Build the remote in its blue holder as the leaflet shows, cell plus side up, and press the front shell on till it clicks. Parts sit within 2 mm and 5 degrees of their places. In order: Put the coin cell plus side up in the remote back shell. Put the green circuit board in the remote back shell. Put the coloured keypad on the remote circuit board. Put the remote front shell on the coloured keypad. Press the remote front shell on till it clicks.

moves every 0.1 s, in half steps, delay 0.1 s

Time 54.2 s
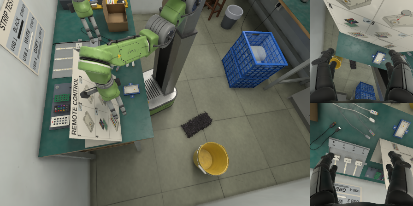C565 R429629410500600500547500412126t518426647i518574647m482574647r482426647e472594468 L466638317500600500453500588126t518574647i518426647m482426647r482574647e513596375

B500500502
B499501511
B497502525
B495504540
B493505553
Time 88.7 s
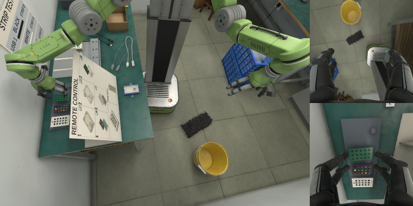C565 R379679343500600500599500516063t518460647i518540647m482540647r482461647e439597388 L619638334500600500400500500126t518574647i518426647m482426647r482574647e591597403

hold
hold
R502506502t500497500i500503500m500503500r500496500
R502514502502500500500t500491500i500509500m500509500r500491500
R502518502t500489500i500511500m500511500r500489500
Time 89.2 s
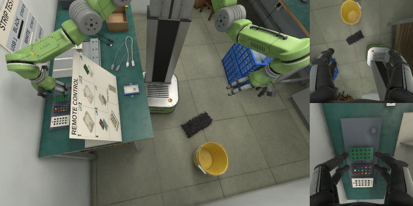C565 R379680343500600500599500516066t518459647i518541647m482541647r482459647e439597389 L619638334500600500400500500126t518574647i518426647m482426647r482574647e591597403

R500518502500498500500
R502520502
R500518502
R502520502
R502520502
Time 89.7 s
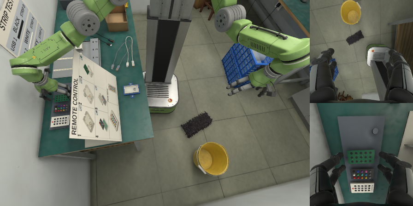C565 R379685343501600500599499517085t518449647i518551647m482551647r482450647e437597387 L619638334500600500400500500126t518574647i518426647m482426647r482574647e591597403

R502520502
R500516500
R502510502
hold
hold
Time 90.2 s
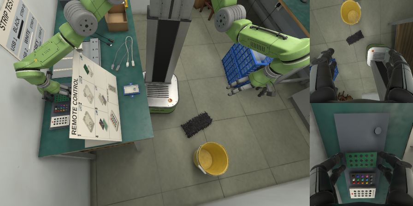C565 R379690343501600500599499517085t518449647i518551647m482551647r482449647e435596386 L619638334500600500400500500126t518574647i518426647m482426647r482574647e591597403

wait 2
Rt500508500i500494500m500494500r500505500
Ri500489500m500489500r500510500
Rt500506500r500511500
Rt500501500i500495500m500495500r500504500
Ri500497500m500497500r500504500
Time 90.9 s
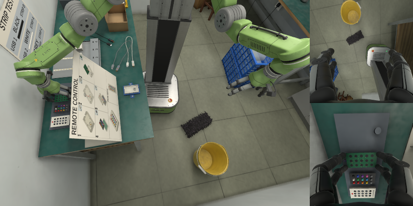C565 R379690343500600500599500517070t518456647i518543647m482543647r482457647e435596386 L619638334500600500400500500126t518574647i518426647m482426647r482574647e591597403

hold
Rt500504500
Rt500515499i500479497m500479497r500520497
Rt500529494i500460488m500460488r500540488
Rt500529491i500455483m500454483r500546483
Rt500522495i500464489m500463489r500538489
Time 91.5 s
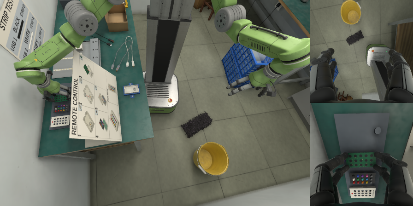C565 R379690343500600500599500517060t518461646i518538647m482538647r482460647e435596386 L619638334500600500400500500126t518574647i518426647m482426647r482574647e591597403

Rt500515497i500474494m500473494r500528494
Rt500508499i500482497m500482497r500519497
Rt500505499i500487498m500487498r500514498
Rt500502500i500491499m500491499r500510499
R502492502t500499500i500495499m500495499r500507499
R502480502500498502500i500497500m500496500r500505500
R502464502t500498500i500498500m500498500r500504500
R502452502t500498500i500499500m500499500r500503500
R502452500t500498500i500500499
R502462500i500499500
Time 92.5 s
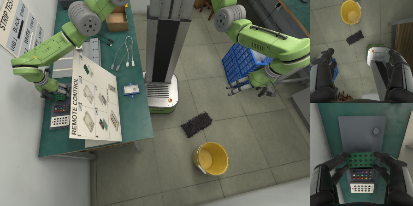C565 R379684344499600500598501518062t518460647i518538647m482538647r482459647e438598388 L619638334500600500400500500126t518574647i518426647m482426647r482574647e591597403

R502476502t500502500i500495499m500495499r500507499
Rt500505500i500491499m500491499r500511499
Rt500506499i500490498m500489498r500513498
Rt500503500i500492499m500492499r500511499
Rt500501500i500495500m500494500r500508499
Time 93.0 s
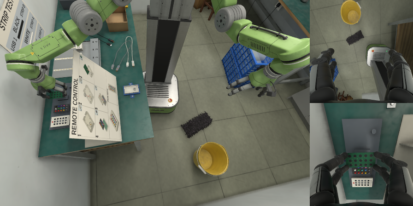C565 R379679344499600500598501518061t518461647i518538646m482538647r482459647e439597389 L619638334500600500400500500126t518574647i518426647m482426647r482574647e591597403

R509478495t500499500i500497500m500497500r500506499
R516446484i500498500m500498500r500504500
R525414474498500498500t500498500i500499500m500499500
R529398469t500498500i500500499r500503500
R532392467t500499500i500499500
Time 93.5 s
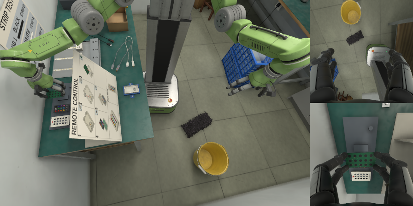C565 R381669340500600500598500518062t518460646i518538647m482538647r482459647e441596388 L619638334500600500400500500126t518574647i518426647m482426647r482574647e591597403

R534392465t500503500i500495499m500494499r500508499
R538392466t500507499i500489499m500489498r500514498
R542394466t500502500i500501500m500501499r500502499
R548396467t500499500i500502500m500502500r500503499
R554400467i500503500m500503500
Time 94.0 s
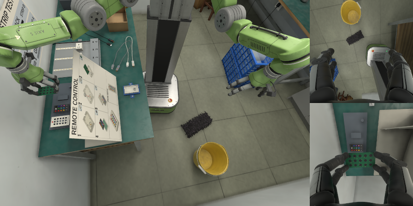C565 R390642331500600499598500518058t518463646i518537646m482537646r482458647e445588385 L619638334500600500400500500126t518574647i518426647m482426647r482574647e591597403

R560410468r500503500
R542444480r500503500
hold
Ri500499500
hold
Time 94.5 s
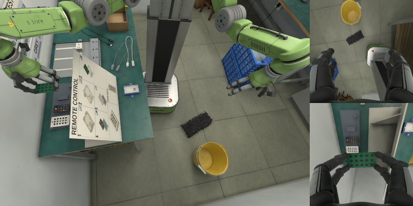C565 R400625325500600499598500518064t518461646i518540646m482541646r482461646e449581382 L619638334500600500400500500126t518574647i518426647m482426647r482574647e591597403

R496502504500500500500m500499500
R487508507
R477518512m500498500
R462532518r500502500
R452544521i500498501r500502501
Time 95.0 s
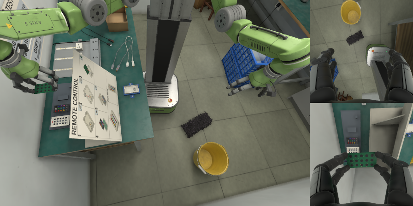C565 R397628326500600500598500518064t518461646i518540646m482541646r482461646e448581382 L619638334500600500400500500126t518574647i518426647m482426647r482574647e591597403

R447552525
R449558527500500502500i500499500m500498500
R456568532m500498500
R464576534m500497500
R476582538
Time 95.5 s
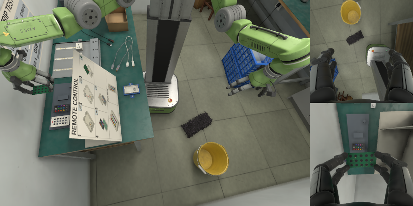C565 R385642332501600500598499518063t518461646i518539647m482540647r482460647e441586384 L619638334500600500400500500126t518574647i518426647m482426647r482574647e591597403

R484584541
R486588541r500503499
R488588535
R491586525
R496582516
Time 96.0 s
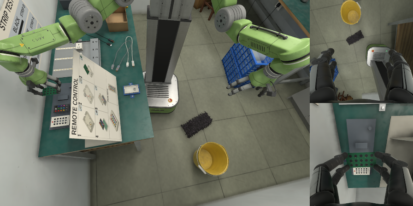C565 R379665341501600500598499518063t518461646i518539647m482540647r482460647e440595388 L619638334500600500400500500126t518574647i518426647m482426647r482574647e591597403

R499578508
R502568504
R502554502r500503499
R502540502
R502530502
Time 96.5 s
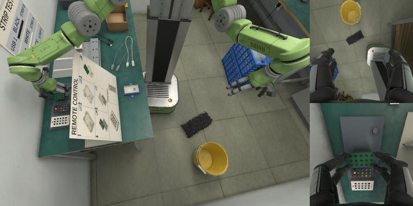C565 R379684343501600500598499518063t518461646i518540647m482540647r482460647e437598387 L619638334500600500400500500126t518574647i518426647m482426647r482574647e591597403

R502522502
R502512502r500503500
hold
Rm500497500
hold
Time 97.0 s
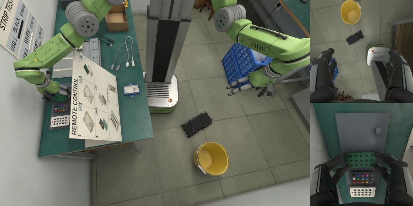C565 R379689343500600500598500518063t518461646i518540647m482540647r482460646e436598386 L619638334500600500400500500126t518574647i518426647m482426647r482574647e591597403

hold
Rt500501500i500499500m500498500r500502500
Rt500504500i500493500m500493500r500507500
Rt500508499i500488498m500488498r500512498
Rt500510499i500485498m500485498r500516498
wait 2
R502468502
R502440502
R502436502
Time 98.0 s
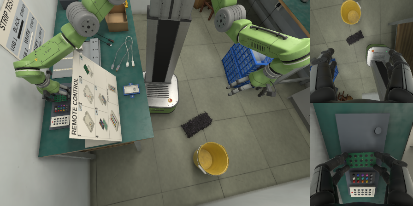C565 R378687343500600500598500518060t518462647i518539647m482539647r482460647e437598387 L619638334500600500400500500126t518574647i518426647m482426647r482574647e591597403

R504456502
R502476502
R502490500
hold
hold
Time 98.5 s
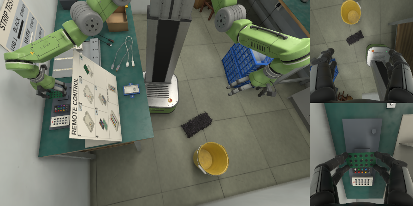C565 R379678343500600500598500518060t518462647i518539647m482539647r482460647e439598389 L619638334500600500400500500126t518574647i518426647m482426647r482574647e591597403

R511464491
R522426480
R529400471500500500500
R533394469
R534392465
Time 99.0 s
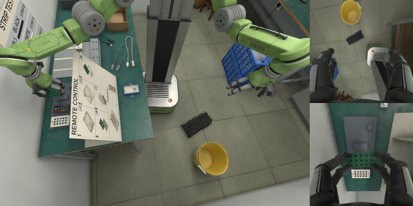C565 R382666340499600500598501518060t518462647i518539647m482539647r482460647e442597388 L619638334500600500400500500126t518574647i518426647m482426647r482574647e591597403

R536392466
R540394466
R544396466
R552398465
R560402466
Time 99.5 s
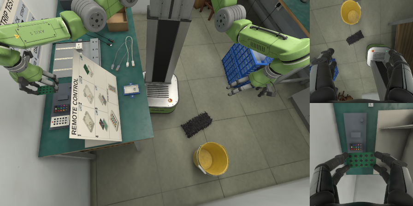C565 R391639331499600500598501518060t518462647i518539647m482539647r482460647e446589385 L619638334500600500400500500126t518574647i518426647m482426647r482574647e591597403

R572410467
R582422468
R594436468
R602452470
R609472473
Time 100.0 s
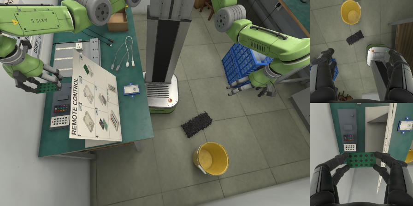C565 R409618322499600500598501518060t518462647i518539647m482539647r482460647e453579381 L619638334500600500400500500126t518574647i518426647m482426647r482574647e591597403

R613488476
R615506480
R614520484
R612534490
R607546495
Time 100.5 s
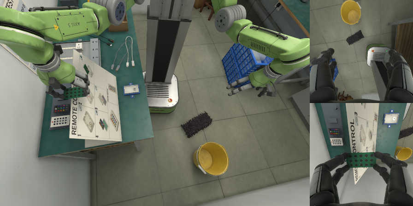C565 R437617315499600500598501518060t518462647i518539647m482539647r482460647e467581382 L619638334500600500400500500126t518574647i518426647m482426647r482574647e591597403

R600558504
R593564514
R583572529
R574576540
R561578555
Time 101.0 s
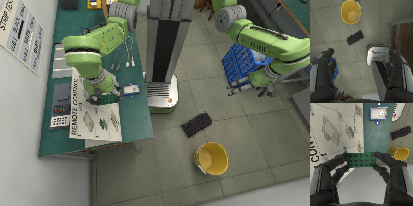C565 R462632317499600500598501518060t518462647i518539647m482539647r482460647e477595389 L619638334500600500400500500126t518574647i518426647m482426647r482574647e591597403

R551578566500500498500
R540576577
R534572582
R525570589
R521568591
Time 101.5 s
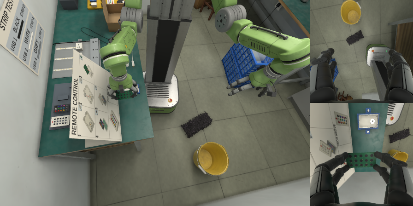C565 R475652334500600500598500518060t518462647i518539647m482539647r482460647e483610408 L619638334500600500400500500126t518574647i518426647m482426647r482574647e591597403

R515558586
R510548575
R506536557
R502524536
R500510518
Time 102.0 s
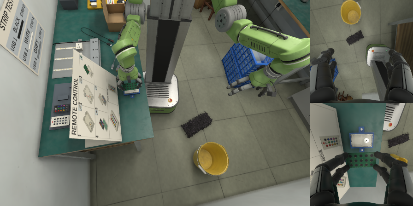C565 R479666354500600500598500518060t518462647i518539647m482539647r482460647e485616430 L619638334500600500400500500126t518574647i518426647m482426647r482574647e591597403

hold
R500500502
hold
hold
R500498502
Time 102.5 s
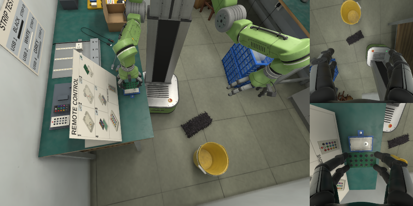C565 R479667356500600500598500518060t518462647i518539647m482539647r482460647e485616432 L619638334500600500400500500126t518574647i518426647m482426647r482574647e591597402

hold
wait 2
R497530514500502500500
R495560526
R495572532
R495566528498502500500
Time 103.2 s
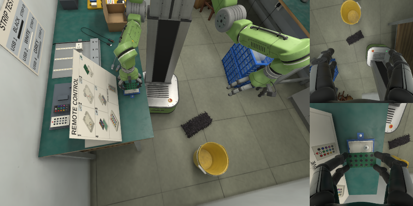C565 R479675359500600501599500517060t518462647i518539647m482539647r482460647e486617434 L619638334500600500400500500126t518574647i518426647m482426647r482574647e591597403

R496556520
R499544512
R500534504
R500526502
R500516502
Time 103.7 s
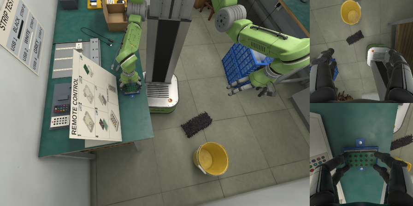C565 R478688362500600500599500516060t518462647i518539647m482539647r482460647e486619438 L619638334500600500400500500126t518574647i518426647m482426647r482574647e591597402

hold
hold
hold
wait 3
R498500502
R496500502
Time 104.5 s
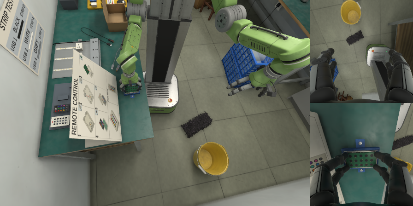C565 R478689362500600500599500516060t518462647i518539647m482539647r482460647e486619439 L619638334500600500400500500126t518574647i518426647m482426647r482574647e591597402

hold
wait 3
R502498502
hold
hold
hold
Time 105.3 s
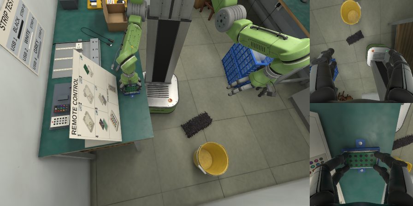C565 R478689362500600500599500516060t518462647i518539647m482539647r482460647e486619439 L619638334500600500400500500126t518574647i518426647m482426647r482574647e591597402

Rt500508499i500487498m500487498r500513498
Rt500502499i500495499m500495499r500506499
Rt500495500i500504500m500504500r500497500
Rt500493500i500507500m500507500r500494500
Rt500492500i500508500m500508500r500493500
Rt500496500r500495500
Ri500502500m500502500r500498500
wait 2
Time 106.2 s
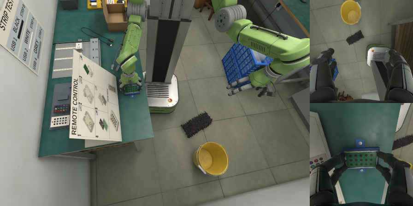C565 R478689362500600500599500516076t518454646i518546647m482546647r482454647e486619439 L619638334500600500400500500126t518574647i518426647m482426647r482574647e591597402

hold
R500464498t500495500i500505500m500505500r500495500
R499428488
R500412466500498502500
R498416441
R498422421502498500500
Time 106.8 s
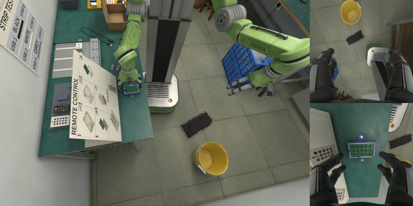C565 R478676358499600499599501517085t518450646i518550647m482550647r482450647e486618436 L619638334500600500400500500126t518574647i518426647m482426647r482574647e591597402

R497426415
R493428415502498500500
R491426417500498500500
R486422422500498500500
R480420425500498500500
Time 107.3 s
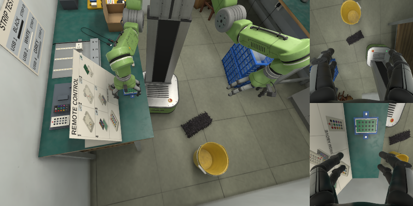C565 R477657336500600500598500518085t518449646i518551647m482551647r482449647e484614412 L619638334500600500400500500126t518574647i518426647m482426647r482574647e591597403

R473418429498496500500
R465418434
R454418443500498500500
R443418452500498500500
R431422463
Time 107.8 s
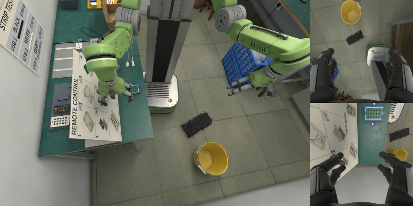C565 R468636318500600501598500521085t518449646i518551647m482551647r482449647e480601391 L619638334500600500400500500126t518574647i518426647m482426647r482574647e591597403

R423428472
R413434483500498502500
R405442490
R398452499500496500500
R395462505
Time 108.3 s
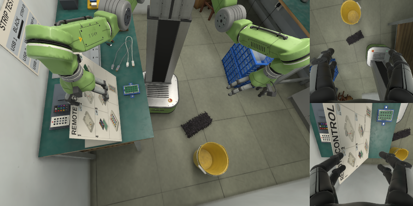C565 R446619312500600501598500522085t518449646i518551647m482551647r482449647e471585381 L619638334500600500400500500126t518574647i518426647m482426647r482574647e591597403

R392474509498498502500
R392484513498498502500
R392498517
R393512519500498502500
R397530521
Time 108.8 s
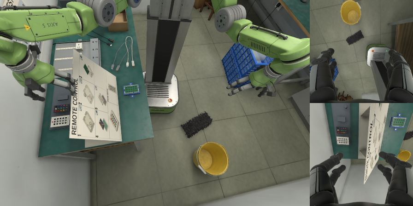C565 R418615314501600501597499524085t518449646i518551647m482551647r482449647e457577377 L619638334500600500400500500126t518574647i518426647m482426647r482574647e591597403

R405546524498498502500
R421566526498498502500
R435580527
R451592529500498502500
R463600528
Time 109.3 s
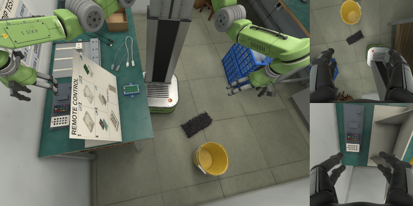C565 R396631320501600501596499526085t518449646i518551647m482551647r482449647e446583377 L619638334500600500400500500126t518574647i518426647m482426647r482574647e591597403

R475604530498498504500
R483604528498498504500
R491596527498498502500
R498582524
R500560520
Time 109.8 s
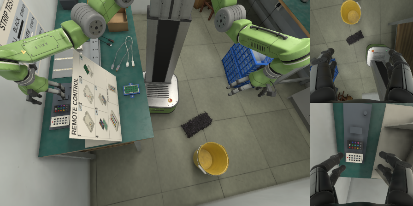C565 R390656327501600501596499528085t518449646i518551647m482551647r482449647e444595381 L619638334500600500400500500126t518574647i518426647m482426647r482574647e591597403

R503540514
R503518506500498502500
R504504502
hold
hold
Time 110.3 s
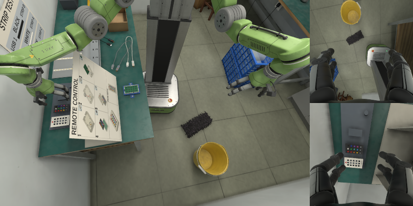C565 R390663329500600501596500529085t518449646i518551647m482551647r482449647e445598383 L619638334500600500400500500126t518574647i518426647m482426647r482574647e591597403

hold
hold
R504498502
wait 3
B503501497
B513504489
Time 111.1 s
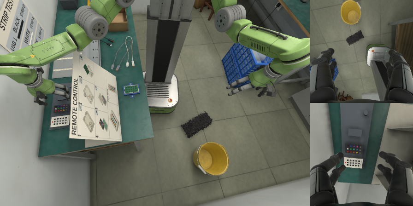C565 R390664329500600500596500529085t518449646i518551647m482551647r482449647e445599383 L619638334500600500400500500126t518574647i518426647m482426647r482574647e591597403

B527508477
B538511468
B542513464
B540512467
B532510473
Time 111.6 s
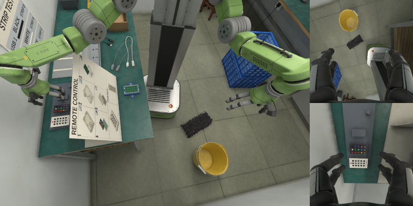C565 R385664327500600501598500520085t518449646i518551647m482551647r482449647e444599377 L613638310500600500400500510126t518574647i518426647m482426647r482574647e592597384

B519506484
hold
hold
hold
hold
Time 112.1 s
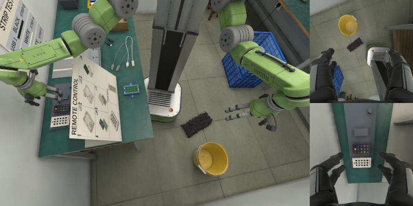C565 R382663328500600500599500516085t518449646i518551647m482551647r482449647e444599374 L610638302500600500401500514126t518574647i518426647m482426647r482574647e591597373

hold
hold
hold
hold
hold
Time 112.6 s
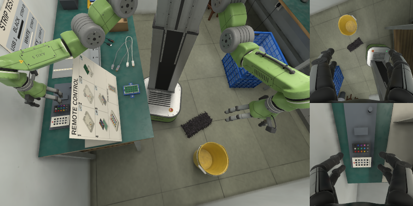C565 R382664326500600501599500516085t518449646i518551647m482551647r482449647e444599373 L610639300500600501401500514126t518574647i518426647m482426647r482574647e591597372

hold
R502530504
R502564502498500500500
R504586502
R500584504
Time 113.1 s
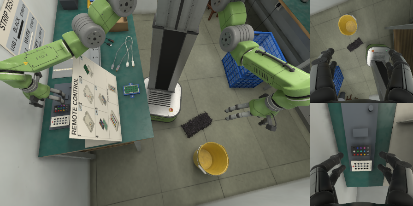C565 R382672327500600500599500516085t518449646i518551647m482551647r482449647e443600373 L610638301500600500401500514126t518574647i518426647m482426647r482574647e591597373

R502576506
R502560506
R502542504
R502528502
R502514500
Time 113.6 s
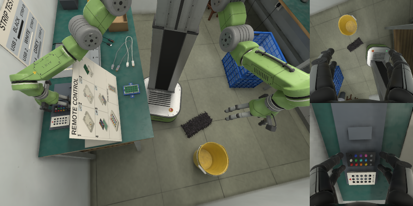C565 R382688328500600500599500516085t518449646i518551647m482551647r482449647e441600372 L610638301500600500401500514126t518574647i518426647m482426647r482574647e591597373

hold
hold
hold
hold
Rt500508500i500495500m500495500r500505500
Rt500514500i500489500m500489500r500511500
